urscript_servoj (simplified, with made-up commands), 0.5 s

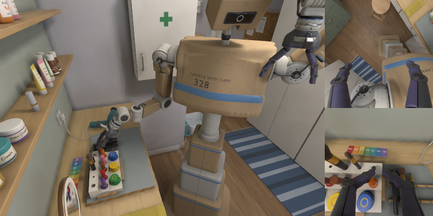R joints -13 2 25 109 23 -57 96, 314 -558 913, 43 -52 -74, -78 -63 0, 16, tips 0 -17 147, 0 15 146. L joints -2 147 71 125 -74 77 -90, 170 228 1387, 0 0 -100, 0 -100 0, 126, tips 0 75 146, 0 -74 147. Torso joints 652. Base. Camera 844 52 1620, -78 -32 -54, -38 93 -1
right: servoj([-0.2239, 0.0398, 0.4357, 1.8939, 0.3939, -1.0018, 1.6793])
right: rq_move(224)
right: set_thumb([0.000, -0.017, 0.147])
right: set_index([0.000, 0.015, 0.146])
left: servoj([-0.0375, 2.5582, 1.2363, 2.1775, -1.2968, 1.3447, -1.5748])
left: rq_move(0)
left: set_thumb([0.000, 0.075, 0.146])
left: set_index([0.000, -0.074, 0.147])
set_torso([0.652])
set_base([0.000, 0.000, 0.0000])

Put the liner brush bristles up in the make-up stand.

right: servoj([0.2841, 0.1263, 1.4053, 1.5421, -0.4163, -1.5762, 1.4681])
right: rq_move(223)
right: set_index([0.000, 0.016, 0.147])
left: servoj([-0.0361, 2.5582, 1.2391, 2.1781, -1.2960, 1.3466, -1.5715])
set_base([0.000, 0.000, 0.0003])
